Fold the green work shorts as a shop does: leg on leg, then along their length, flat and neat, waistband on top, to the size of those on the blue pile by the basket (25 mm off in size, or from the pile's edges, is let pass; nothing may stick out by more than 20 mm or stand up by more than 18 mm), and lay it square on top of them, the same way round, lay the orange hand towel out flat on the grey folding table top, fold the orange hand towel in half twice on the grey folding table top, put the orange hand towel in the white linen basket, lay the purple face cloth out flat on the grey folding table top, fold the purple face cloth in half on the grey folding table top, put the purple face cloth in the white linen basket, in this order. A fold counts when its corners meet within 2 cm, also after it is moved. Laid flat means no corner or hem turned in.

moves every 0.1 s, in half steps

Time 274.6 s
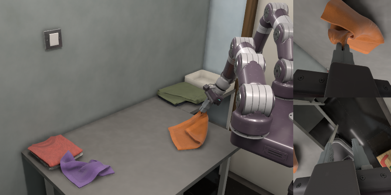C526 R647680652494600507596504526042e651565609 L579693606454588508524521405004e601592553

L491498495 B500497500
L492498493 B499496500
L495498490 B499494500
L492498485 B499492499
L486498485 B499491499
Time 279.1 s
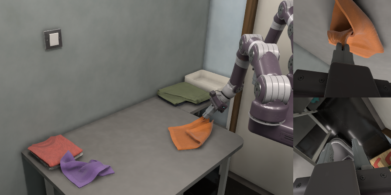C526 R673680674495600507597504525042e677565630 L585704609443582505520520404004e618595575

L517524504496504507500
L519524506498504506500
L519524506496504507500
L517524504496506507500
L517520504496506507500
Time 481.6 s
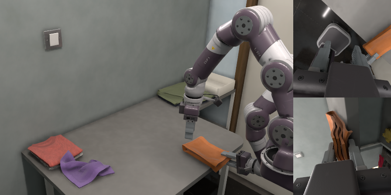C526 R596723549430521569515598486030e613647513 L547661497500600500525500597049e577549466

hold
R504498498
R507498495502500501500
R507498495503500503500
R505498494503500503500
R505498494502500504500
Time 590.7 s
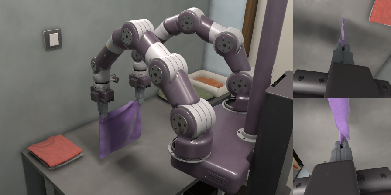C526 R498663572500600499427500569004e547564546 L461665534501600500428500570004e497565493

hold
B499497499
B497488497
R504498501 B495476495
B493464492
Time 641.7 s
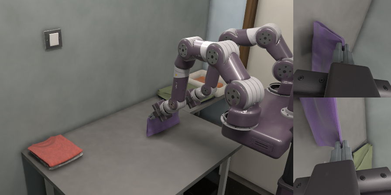C526 R550698632442566548456425549004e601593593 L514698595453565559451425545004e550592548

R511514491512502510500 L511516491511498512500
R512516489515502513500 L512518486512498513500
R516522485515502510500 L514522483511498515500
R517522483513502509500 L516522482510498513500
R518522482512502508500 L520524480508498512500
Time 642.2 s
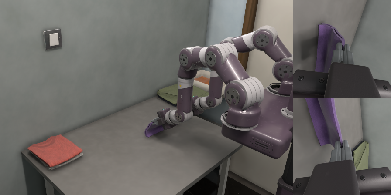C526 R554704629438554556464416541004e599603591 L517704592445554563460416537004e552602550

R520520480510502506500 L520522480506498511500
R521520479509502502500 L520522480
R520520480507502501500 L520520480503500505500
R520520480 L521522479502498504500
R520522480 L520522480500498503500
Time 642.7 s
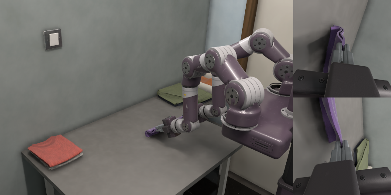C526 R559710623438550560466414537004e598611587 L522710587441550563464413535004e556612552

R520522480 L520522480
R520522480503500500500 L520522480499500502500
R520520480 L518522479
R520520480501500498500 L518520479
R520520480 L521520479
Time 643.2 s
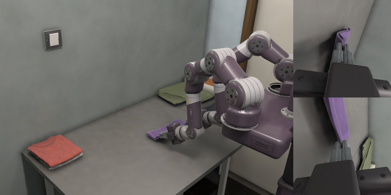C526 R564716618438550561465414536004e597618584 L527716582441550563464414535004e558618552

R521518479 L520518480500500503500
R520516480503502500500 L520516480
R518512482 L518514482
R514510483 L514512483500498500500
R510506488 L509508489
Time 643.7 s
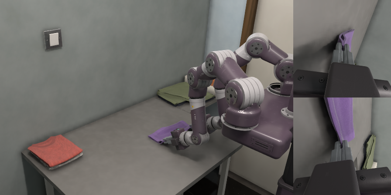C526 R568720614439550562465413536004e597623580 L532721577440550562464414535004e562624552

R505502494
R501500498
L501498498
hold
hold
hold
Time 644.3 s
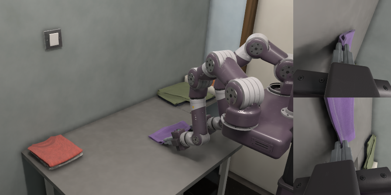C526 R568721613439550561465413536004e597623580 L532721577440550562464414535004e562624552

R500490500 L500490500
R500480500501500498500 L500484500
R499468502 L499476502503500500500
R497460503504500498500 L497470503504500498500
R496454505505500497500 L496464505504500498500
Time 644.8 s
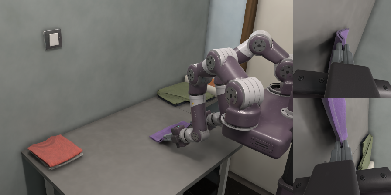C526 R568714614440551562463414535004e597617580 L531716578441550563463414534004e562620552

R493452505505500497500 L495464506503500497500
R492450506505500497500 L493464508504500495500
R492450506505500497500 L492464506505500497500
R491450508505500497500 L492466506505500497500
R489450509507500495500 L491468508507500495500
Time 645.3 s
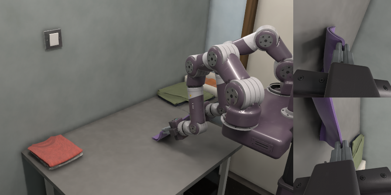C526 R565701616442550564460414532004e597604579 L529707580443550565460414531004e559610551

R491454508505500494500 L491472511507500495500
R491460508505500494500 L492476509505500497500
R492468506505500497500 L493480508504500495500
R495476503504500498500 L495484506
R497486500
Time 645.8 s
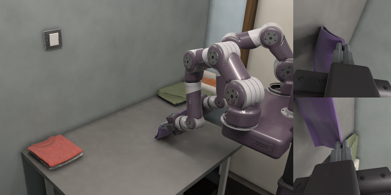C526 R563692618444550566457414529004e597595578 L527702582445550566457415529004e556604550

L500496500503500500500
hold
hold
hold
hold
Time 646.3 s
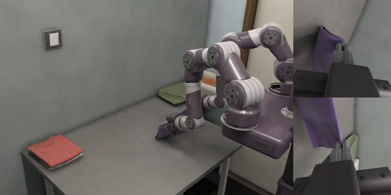C526 R563692618444550566457414529004e597594578 L527702582445550567456414528004e556604550

hold
hold
hold
hold
hold
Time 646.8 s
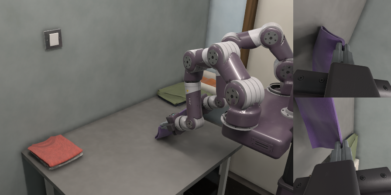C526 R563692618444550566457414529004e597594578 L527702582445550567456414528004e556604550

hold
hold
hold
hold
hold
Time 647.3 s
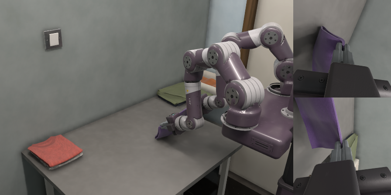C526 R563692618444550566457414529004e597594578 L527702582445550567456414528004e556604550

hold
hold
hold
hold
hold
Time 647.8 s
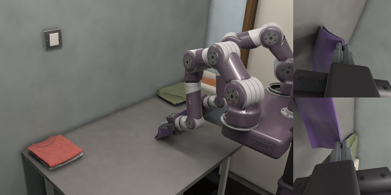C526 R563692618444550566457414529004e597594578 L527702582445550567456414528004e556604550

hold
hold
hold
hold
R508502488505500494500 L510514488504500495500
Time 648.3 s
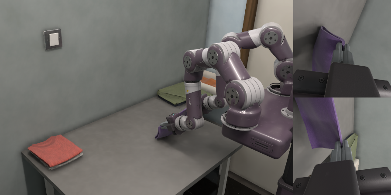C526 R563692617444550566457414528004e597594578 L527702582445550567456414528004e556604550

R517506477508500491500 L521530479507500492500
R523510470508498494500 L526534473508500494500
R526514470 L526528473
R529524472500500500500 L528522471500500500500
R527528475497500503500 L526518473497498503500
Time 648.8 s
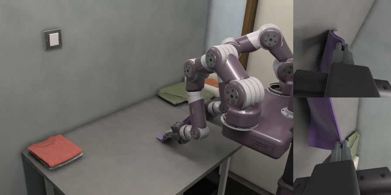C526 R569697610446550567454415526004e596599572 L534710575447550568453415525004e557614549

R519518484 L517510483
R507504495
L501498498500500500500
hold
R501498498
hold
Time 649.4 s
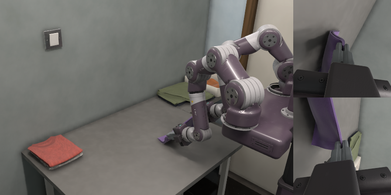C526 R571699609445550567455415526004e595602571 L535711573446550568454415526004e559616550

hold
R501500498
hold
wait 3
Le506496487
Le512494474
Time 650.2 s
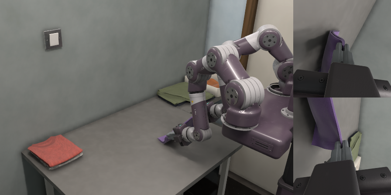C526 R571699609445550567454415526004e595602571 L535711573446550568454415526004e560615549

Le515492468
Le515492468
R499488504497500503500 L496478505497500503500
R490468518492500509500 L486436517492500509500
R470458540490500512500e511474520 L466414537490500512500e504408493
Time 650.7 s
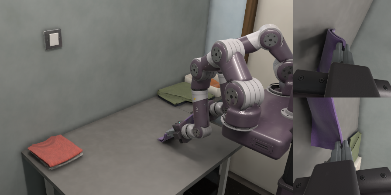C526 R570696611444550565457415529004e597599574 L534705575445550567457414528004e563608543

R441464568490500512500 L438424566491498511500
R413478591492498509500 L412452593493498508500
R393494611 L392478613496500505500
R426516576499500502500 L428506575
R516544485 L516542482499500502500
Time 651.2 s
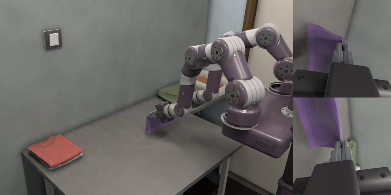C526 R549693633441550563462414533004e598596588 L513696597442551563461414533004e556599544

R600574396499500502500 L600572396500500503500
R645596348499500504500 L646592352499500504500
R641596355499500504500 L641590355499500504500
R604570397499498504500 L600560393498502506500
R560538443497498503500 L556530438
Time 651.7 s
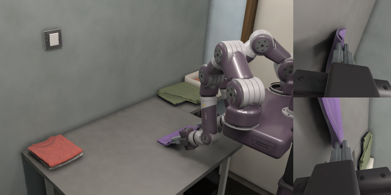C526 R578714603439550562464413535004e597619571 L542715567440550563464413534004e573619545

R527514475 L524512473
L508502491499500502500
hold
hold
hold
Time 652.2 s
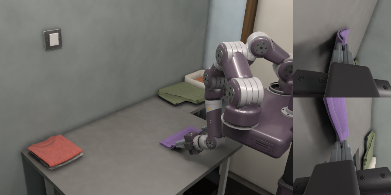C526 R581717600439550561464414536004e597622568 L545717564440550562464413535004e577621544

R501500498500502500510 L501500498500500500510e502498491
R503502497499502502520 L503500497500500500520e505498488
R505500494 L507498495e508498488
R509498492 L509498492e509498489
Le507498485
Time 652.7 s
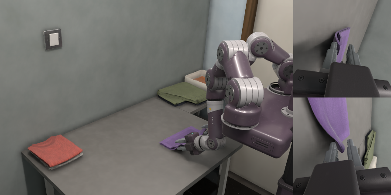C526 R583717599439550561465414536024e597622566 L546717563440550562464414535024e578621542

Le506496481
R501498498500500500510 L501498498500500500510
R505498494 L505498494
R508496491501500498506 L508498491500500500506
R509494492 L508496491
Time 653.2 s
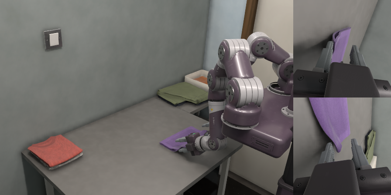C526 R583717598439551561465414536040e597622565 L547717562440550562464413535040e580621539

R508494494498500499500 L507492492498500499500
R505488494496498499500 L507486495497500497500
R503478497494498498500 L504478498495502493500
R500466500487498494500 L500466500492502488500
R497458500481498489503 L496458502489502482503
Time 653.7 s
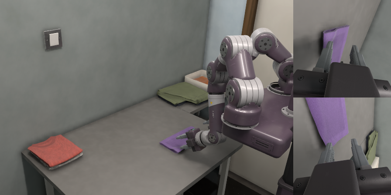C526 R584711597441557556461418542040e597615567 L548711561444557560459418540041e578613539

R495454503478498486500 L495452506486504480500
R493454505476498485500 L493450508484504478500
R491460508478496486500 L491458508484502478500
R493470508481496489500 L491468508484502481500
R496482505488498492500 L496482505491502489500
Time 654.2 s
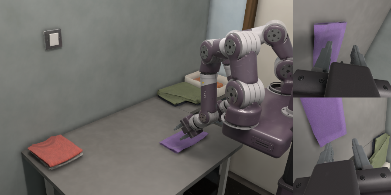C526 R582701599447574542450433555043e601592579 L546701563458574553446433551043e569590536

R499492502 L499492502
hold
hold
hold
Re488502508
R500498500
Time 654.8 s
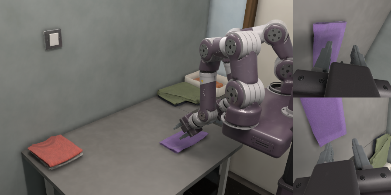C526 R582700599448574542449434555043e601590580 L546701563459574552446434551043e569588535

hold
R501498498e463508518
R500496500497500497500 L500496500497500497500
R497492503492500493500 L497492503492500493500
R492490506488500490500 L493490508488500490500
